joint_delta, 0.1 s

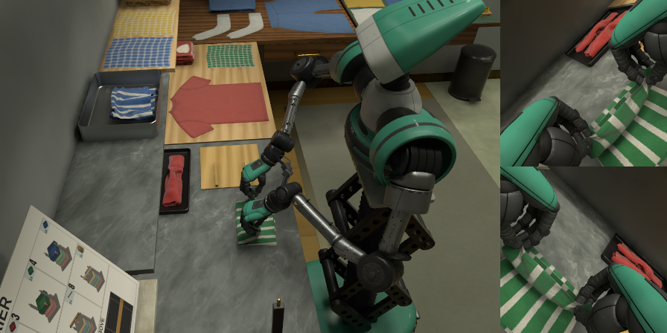R joints 46 54 -83 124 15 -63 74, 393 -106 84, -1 4 -100, 98 18 -1, 0, tips 16 42 122, 21 57 125, 4 57 125, -12 52 122, -27 54 110. L joints 15 30 -48 118 9 -71 41, 400 35 86, -2 -5 -100, -96 29 1, 0, tips 16 -43 122, 21 -58 125, 4 -57 124, -13 -52 121, -28 -54 109. Torso joints 352. Base. Camera 489 1017 1210, -6 -75 -66, -100 8 0

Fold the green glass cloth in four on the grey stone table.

R485503473507457501534500t500510496i499491497m501497498r500500500l500500500 L470508491510473510518500t501490496i500508497m500502499r500500500l500500500 B500500500
